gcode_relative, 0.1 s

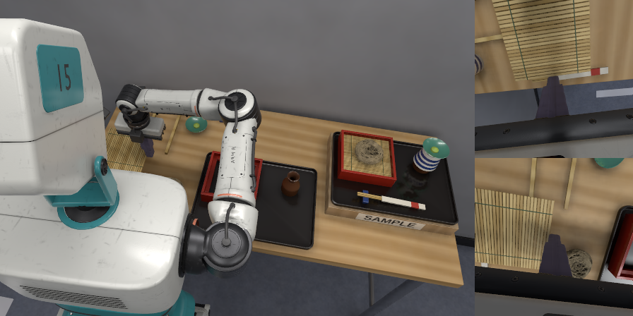R 449 49 915, 9 -1 -100, -5 -100 1, 0. L 457 221 915, 8 0 -100, -100 5 -8, 0. Base. Camera -204 -264 1866, 58 3 -82, 11 -99 4

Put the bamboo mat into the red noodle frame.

T1 G91 G1 X0.0 Y0.0 Z0.0 A0.0 B0.0 C0.0 S0.2
M100 (base) 0.8 0.0 -0.2
